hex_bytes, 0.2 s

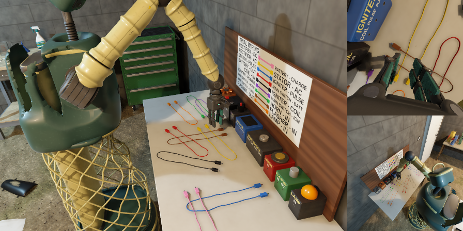R 162 755 1173, 0 100 0, -88 0 -48, 34. Base. Camera 850, -4 51 86, 100 9 0

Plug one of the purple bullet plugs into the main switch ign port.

6085EF83B7F57F3944B23800800800
